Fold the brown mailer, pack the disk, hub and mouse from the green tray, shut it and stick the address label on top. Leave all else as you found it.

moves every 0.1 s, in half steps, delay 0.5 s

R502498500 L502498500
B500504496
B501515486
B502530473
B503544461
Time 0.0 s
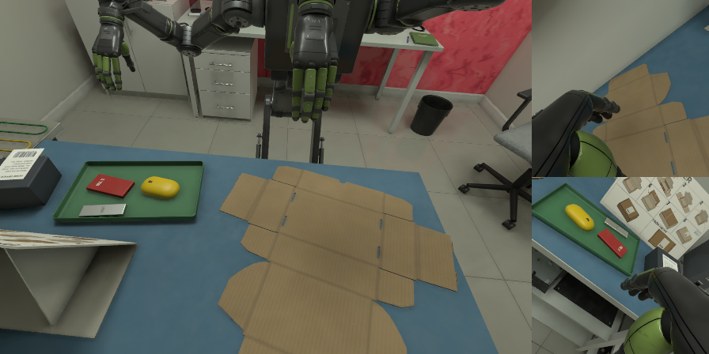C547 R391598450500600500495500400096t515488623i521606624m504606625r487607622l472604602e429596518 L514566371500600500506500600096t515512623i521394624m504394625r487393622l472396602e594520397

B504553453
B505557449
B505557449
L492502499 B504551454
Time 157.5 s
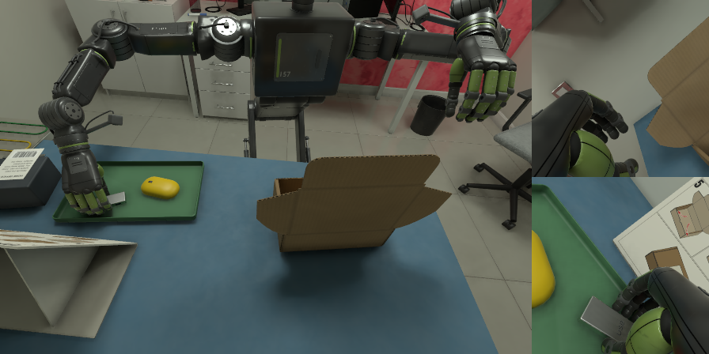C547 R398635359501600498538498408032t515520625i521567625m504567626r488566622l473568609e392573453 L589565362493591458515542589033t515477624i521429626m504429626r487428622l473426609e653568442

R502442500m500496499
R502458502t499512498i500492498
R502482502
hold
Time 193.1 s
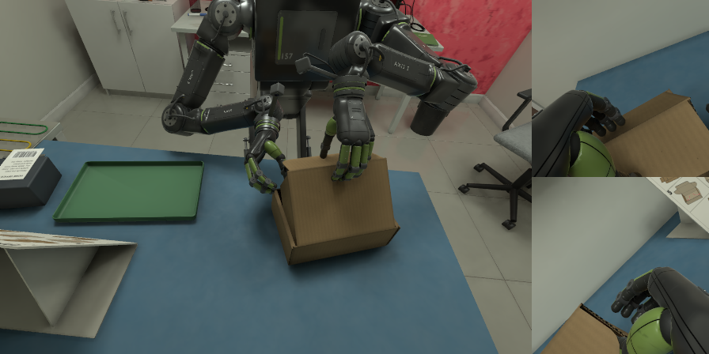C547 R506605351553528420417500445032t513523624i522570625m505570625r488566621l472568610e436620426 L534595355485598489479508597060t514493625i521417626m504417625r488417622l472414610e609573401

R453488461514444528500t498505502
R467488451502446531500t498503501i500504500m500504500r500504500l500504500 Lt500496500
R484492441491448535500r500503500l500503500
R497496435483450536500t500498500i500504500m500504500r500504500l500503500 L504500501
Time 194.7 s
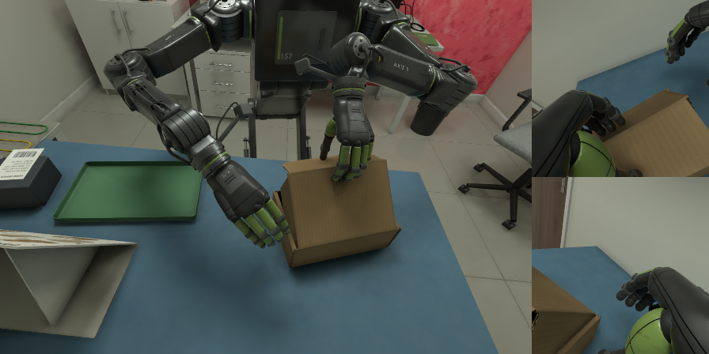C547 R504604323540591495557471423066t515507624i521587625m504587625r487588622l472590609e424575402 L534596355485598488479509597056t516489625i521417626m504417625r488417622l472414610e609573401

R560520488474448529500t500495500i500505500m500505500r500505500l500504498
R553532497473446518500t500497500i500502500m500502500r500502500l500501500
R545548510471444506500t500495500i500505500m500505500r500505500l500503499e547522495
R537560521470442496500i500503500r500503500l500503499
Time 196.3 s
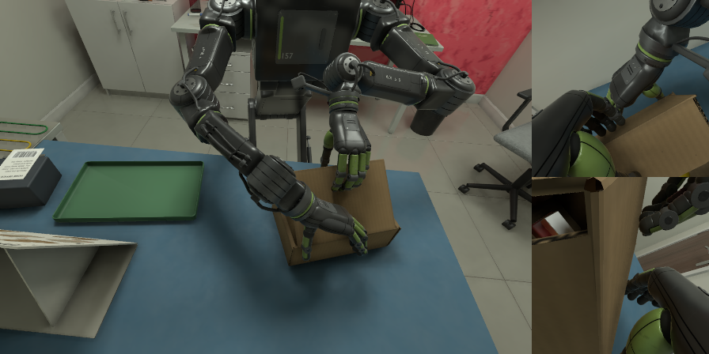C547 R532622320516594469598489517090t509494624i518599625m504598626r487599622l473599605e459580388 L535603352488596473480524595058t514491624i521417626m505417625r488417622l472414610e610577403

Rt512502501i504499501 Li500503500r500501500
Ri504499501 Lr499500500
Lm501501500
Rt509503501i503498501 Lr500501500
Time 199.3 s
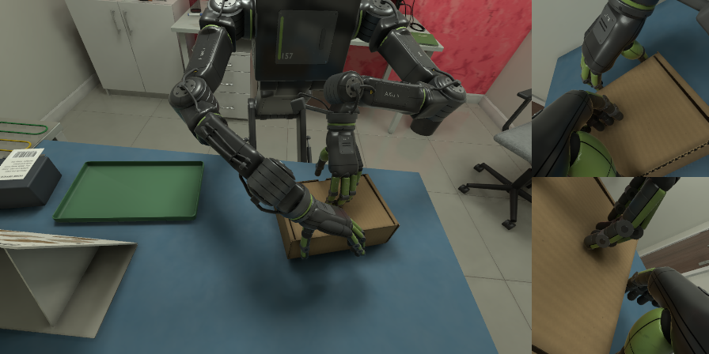C547 R532624320515594470598490517088t515496624i521599625m504598626r487598622l473599605e459581388 L535616358489599503481495598075t515498624i521408625m504406625r488408622l472408608e609582403

R460482514524556487500 L526484488496534499500t499502500i500503500m500505500l499501499e540486518
R457482516522558487500t500503500i500495500m500495500r500495500l500496501 L526484488496534501500t500492499i500506500m500502500r500505500l499503499
R457480516522558487500i500499500m500499500 L528484490496534501500t500504500i500502500m500504501
R457480516524558485500t501515499i500494500m500496499r500495500l500496501 L526486490494534501500t500501500i500504500m500505500r500505500l500499498
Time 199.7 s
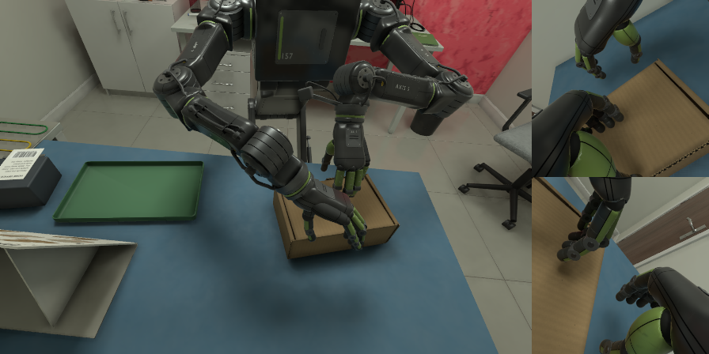C547 R527610321510597477598486483061t515513625i521588626m504591626r487593622l473594608e447573389 L538610357489599504495495600061t515489625i521413625m504411625r488412622l473413610e615578405

R458482514524558485500t500503500i500496500m500496500 L526486488494534501500t500502500l500502499
R458482514524558487500t500504500m500497500r500495500l500495500 L526488488496534499500t500495500m501500500r500505500l500505500
R457478516524556487500t501516498i500489499m500492500 L526490488496536499500t501481497i500509499m500503500
R459478518518554486500t500503500i500495500m500495500r500495500l500496500 L526492488496536499500t500496500i500505500m500505500r500505500l500505500
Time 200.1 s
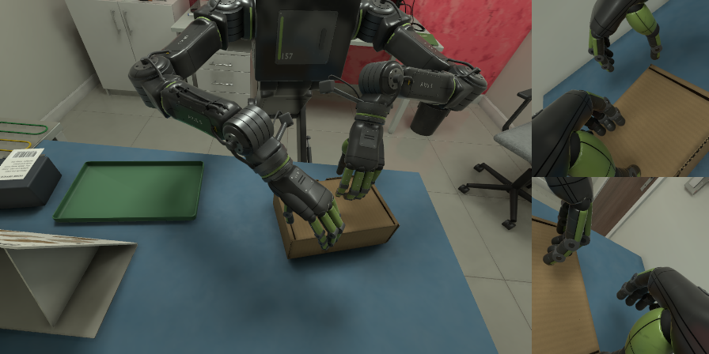C547 R518606324513598488579482441066t515506625i521587626m504587626r487587622l473589609e435570394 L544607354490599504521498598050t515483624i521419625m504416625r488417622l473417611e623576409

R464478525489536490500t500501500i500498500m500498500r500497500 L526494488496534501500i500504500
R467478530456516494500t500505500i500496500m500496500r500495500l500495500e441506548 L528498486496534501500t499504501i500503500m500505500r500505500l500505500
R471478536442506496500t500499500i500498500l500497500 L526500486494534499500t500500501i500503500m500505500
R472478538440504497500t500507499i500495500m500497500r500495500l500495500 L524500485494534499500t500497500i500504500m500505500r500505500l500505500
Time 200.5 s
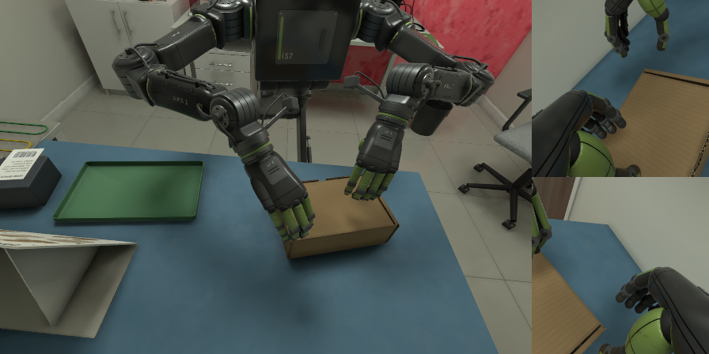C547 R509602328521598498544489411054t515513625i521583626m504583625r487582622l473584609e428568398 L549604351491600503546501589045t515482624i521422625m504420625r488423622l473421609e628575413

R475478535438504497500t499498500i500498500m500497500 L526502486496536499500t500496500i500503500m500505500
R475480533438504497500t500508499i500496500r500495500l500495500 L527504484496536499500t500492499i500504500m500502500r500505500l500505500
R475482533438504497500t500500501i500497500m500496500 L527504484496534499500t502480494i500510497m500505498
R477482531442504498500t501509498i500494499m500497499 L524504487496532501500t500497500i500502500m500501500
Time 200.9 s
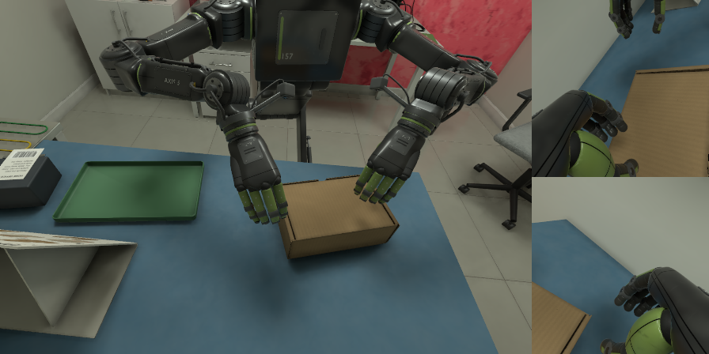C547 R501597332527594477522471407039t516522624i521575625m504577625r487577622l473579609e416569408 L555604347492600502567504574035t515478624i521429625m504426625r488428622l473426609e630576414

R485490520462502499500t500497500i500499500m500497500e493544537 L515502492496520501500t501487496i500508498m500506499
R495496507 L506500499498508500500t499506502i500497501m500499501
Rt499495501 Lt501490497i500505499m500503499
Lt499510503i500496502m500500501
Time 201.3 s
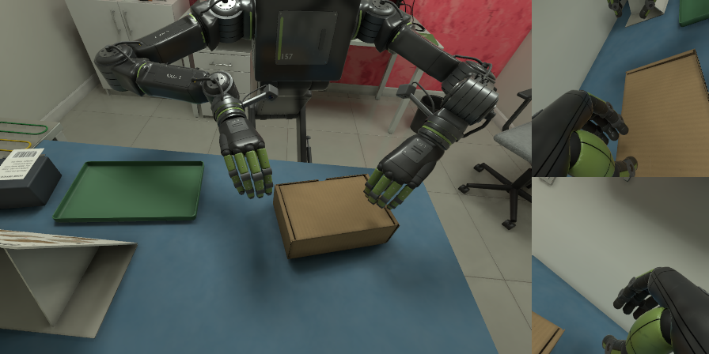C547 R495592338526573436518432429032t515526624i521571625m504573625r487572622l473574609e408579420 L561604344492600501584506553023t515471624i521434625m504432625r488433622l473431609e628577413

hold
Li500496501m500499501
hold
R502498502
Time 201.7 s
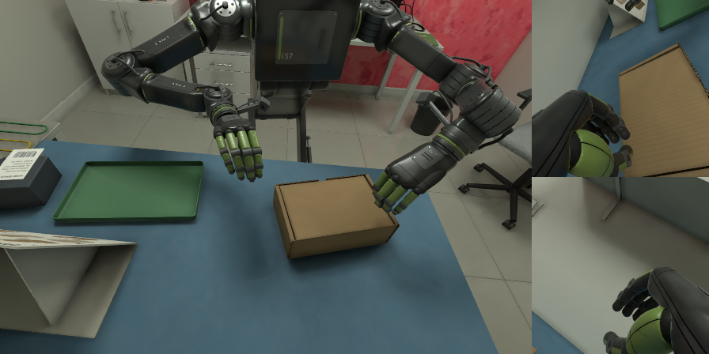C547 R492589341526556422517417446029t516526624i521569625m504570625r487570622l473573609e406584425 L563605342492600500590507542008t516461621i521440624m504436624r488435622l473433609e627577412

hold
hold
hold
L500498502 B500498500
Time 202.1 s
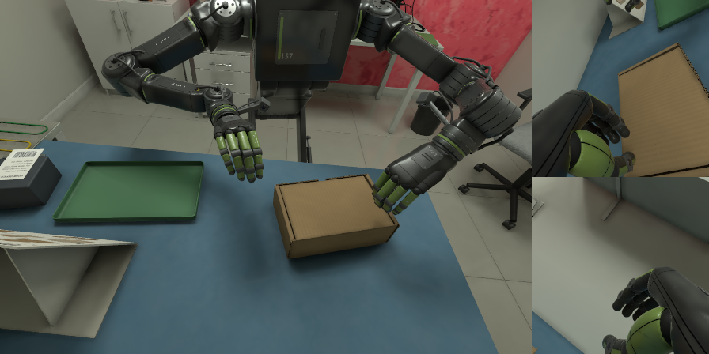C547 R492590341526556422517417446031t515524624i521570625m504570625r487570622l473573609e406585425 L563605342492600500590507542020t515470624i521436625m504435625r488435622l473433609e627577412

B498492500
B495483499
B492473498
B489463497
B487455497
B486449497
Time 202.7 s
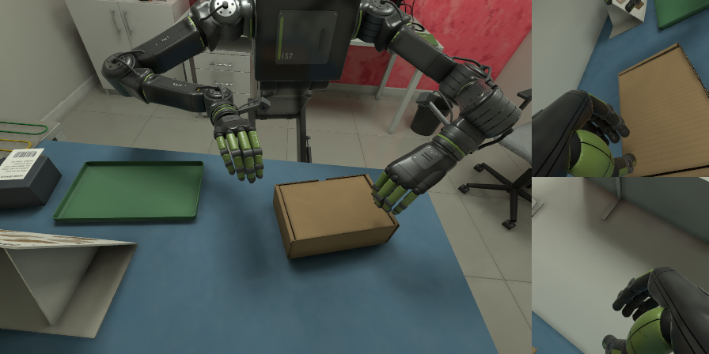C547 R492590341526557422518418446031t515524624i521570625m504570625r487570622l473573609e405585425 L563605342492600500590507542020t515471624i521436625m504435625r488435622l473433609e626577413

B485444497
B483441496
B482438496
B482438496
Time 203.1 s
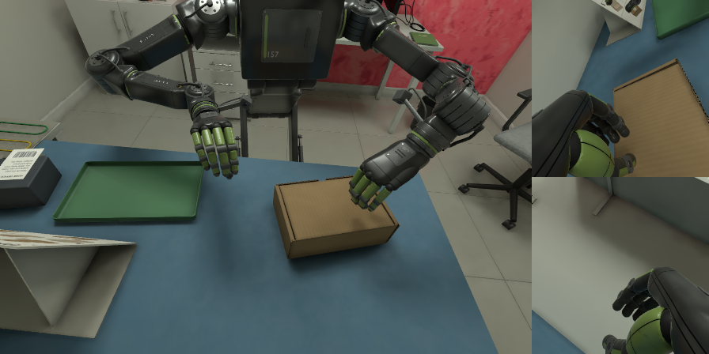C547 R478589344525557421517417446031t515524624i521570625m504570625r487570622l473573609e395584428 L549605344492600500591507542020t515471624i521436625m504435625r488435622l473433609e615577414

B483438496
B484441496
B485446497
B486452497
